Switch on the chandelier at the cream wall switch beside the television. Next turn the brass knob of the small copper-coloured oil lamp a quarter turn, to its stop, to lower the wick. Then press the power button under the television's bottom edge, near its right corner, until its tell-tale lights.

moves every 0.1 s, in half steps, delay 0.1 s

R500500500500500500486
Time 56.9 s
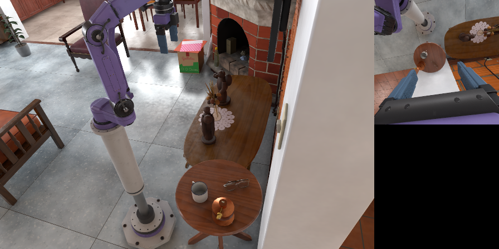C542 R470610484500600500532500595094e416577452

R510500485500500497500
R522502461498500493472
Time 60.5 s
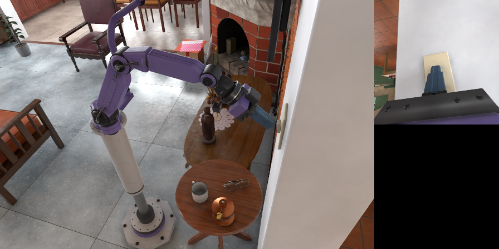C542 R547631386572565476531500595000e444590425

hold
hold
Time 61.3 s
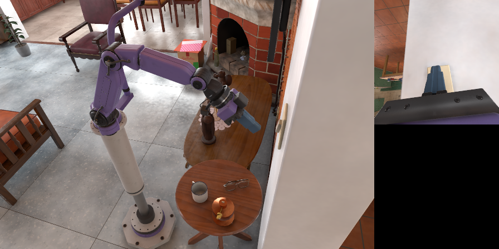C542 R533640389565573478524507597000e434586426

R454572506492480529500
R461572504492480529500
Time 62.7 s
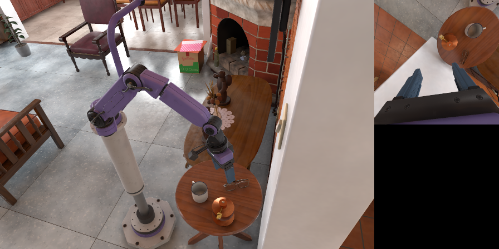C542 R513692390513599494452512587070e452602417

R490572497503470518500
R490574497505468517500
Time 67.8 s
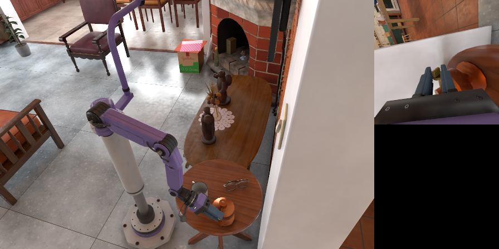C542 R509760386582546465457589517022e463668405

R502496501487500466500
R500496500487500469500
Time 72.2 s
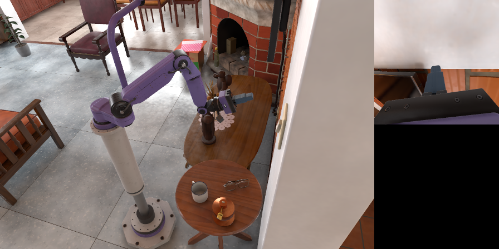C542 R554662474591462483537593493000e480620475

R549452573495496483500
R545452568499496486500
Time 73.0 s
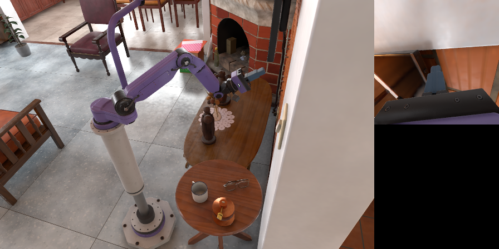C542 R566649491586450487549587493000e481622482

R518490510
R537478517
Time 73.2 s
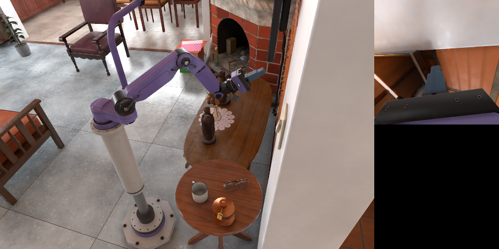C542 R566649491586450487549587493000e481622482

R536464519
R526456513
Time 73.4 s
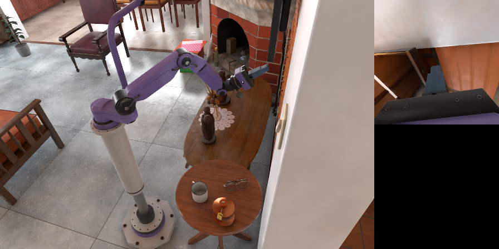C542 R572644494586450487549587493000e482622483

R514460509
R505470504
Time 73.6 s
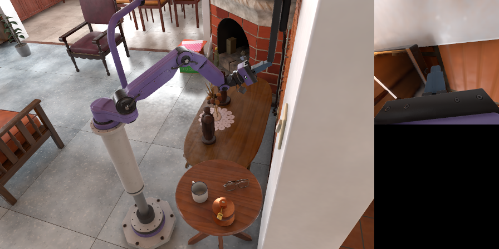C542 R573640495586450487549587493000e481621483

R500476500
R500484500
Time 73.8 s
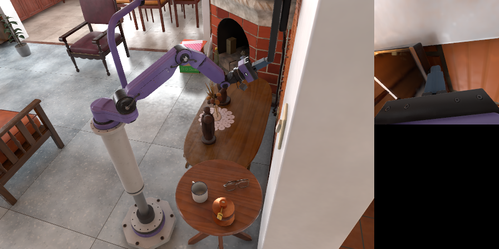C542 R573637495586450487549587493000e481619483

R500492500
R500496500
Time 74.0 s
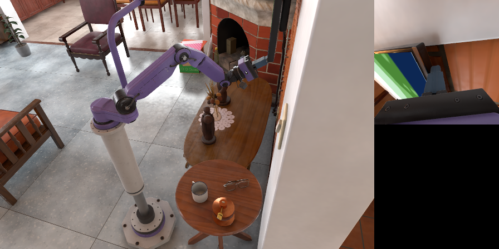C542 R573636495586451487549587493000e480617483

hold
hold
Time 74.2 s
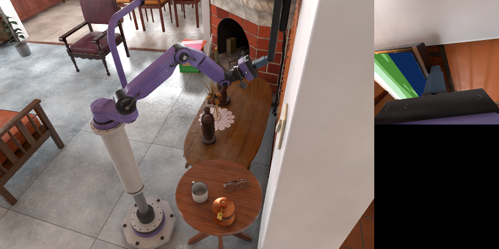C542 R573636495586451487549587493000e480617483

R500520500
R496546502
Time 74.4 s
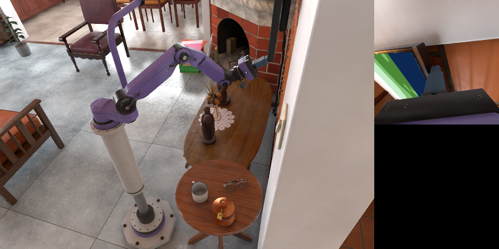C542 R573637495586450487549587493000e480618483

R481568505501500506500
R462576505501500511540
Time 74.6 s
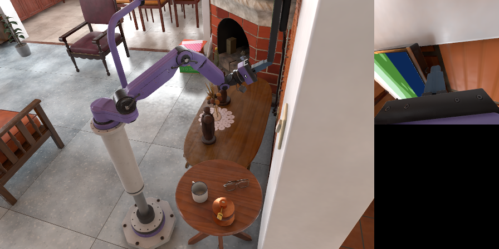C542 R571645495587452487548588493000e482621485

R438558509502500517540
R422536511504502521540
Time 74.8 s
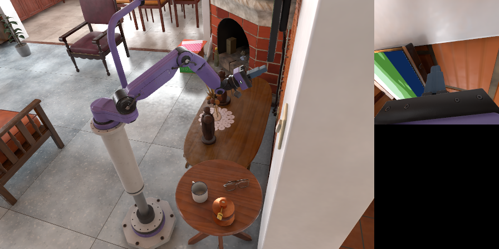C542 R565652496590457487542590494000e480620487

R427518510503500515540
R445506507502500510540
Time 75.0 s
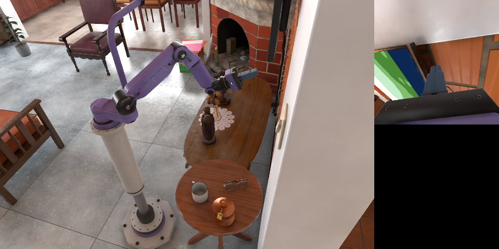C542 R556654498592464487536593495031e476616489

R472500503501502506540
R492498501500500500540
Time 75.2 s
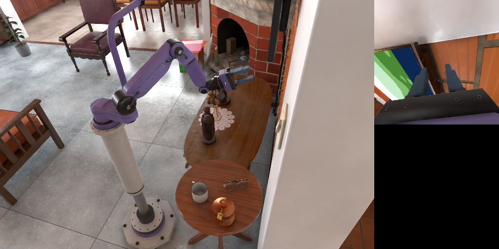C542 R553654498593466486534594495070e474614490

R500500500500500500524
hold
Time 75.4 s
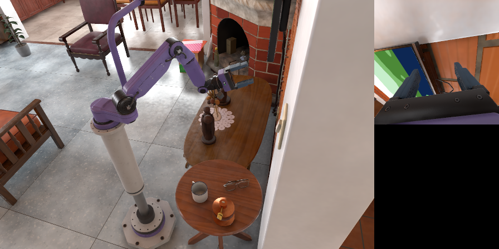C542 R553654498593466486534594495094e474614490

hold
hold
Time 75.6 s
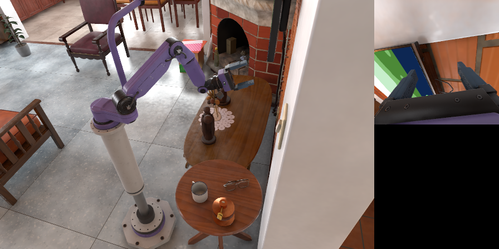C542 R553654498593466486534594495094e474614490

hold
hold
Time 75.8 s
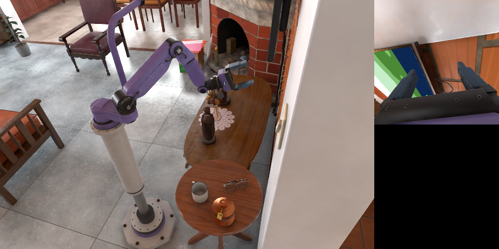C542 R553654498593466486534594495094e474614490

hold
hold
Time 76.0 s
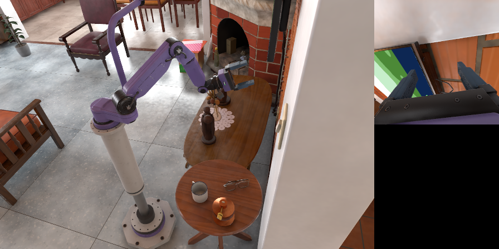C542 R553654498593466486534594495094e474614490

hold
hold
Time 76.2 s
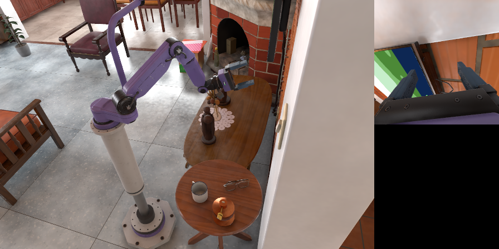C542 R553654498593466486534594495094e474614490

done
